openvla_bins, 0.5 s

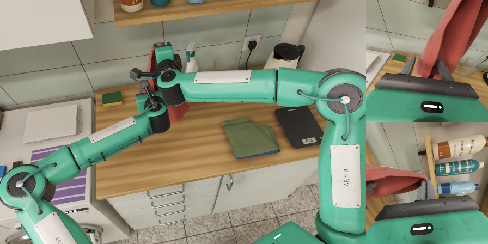R -73 -234 785, -23 -70 68, -5 -69 -73, 3. L -118 -127 915, -20 -56 80, 97 -20 11, 60. Base. Camera 1871, -2 -56 -83

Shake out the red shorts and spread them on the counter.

128 128 128 128 128 128 0 124 125 132 127 118 113 140 128 128 128
